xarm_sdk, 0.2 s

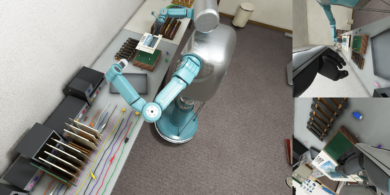R 468 -231 204, -8 100 5, 0 5 -100, 1, tips 15 39 125, 24 55 126, 6 54 126. L 469 290 304, 61 -32 -73, 25 95 -20, 15, tips 15 -32 124, 24 -62 126, 7 -62 126. Base. Camera 2 916 1110, 21 -51 -83, -89 -45 5
right.set_servo_cartesian([467.7, -231.5, 203.5, -87.3, 0.0, 4.8])
right.set_gripper_position(5)
right.move_thumb(15.3, 38.9, 124.6)
right.move_index(24.2, 54.7, 125.5)
right.move_middle(6.3, 54.2, 125.5)
left.set_servo_cartesian([469.5, 290.0, 303.9, -164.5, 40.9, 175.3])
left.set_gripper_position(135)
left.move_thumb(15.3, -32.1, 124.4)
left.move_index(23.6, -62.3, 125.7)
left.move_middle(6.7, -62.3, 125.6)
base.move(0.0, 0.0, 0.0)

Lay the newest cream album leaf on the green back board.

right.set_servo_cartesian([467.6, -230.5, 187.5, -87.4, -0.5, 5.3])
right.set_gripper_position(0)
right.move_thumb(17.1, 57.6, 117.5)
right.move_index(22.5, 47.3, 122.9)
right.move_middle(6.1, 47.7, 122.9)
left.set_servo_cartesian([469.4, 289.5, 304.1, -164.5, 40.9, 175.3])
left.move_thumb(15.4, -32.1, 124.4)
left.move_index(24.4, -62.2, 125.3)
left.move_middle(6.7, -62.0, 125.9)
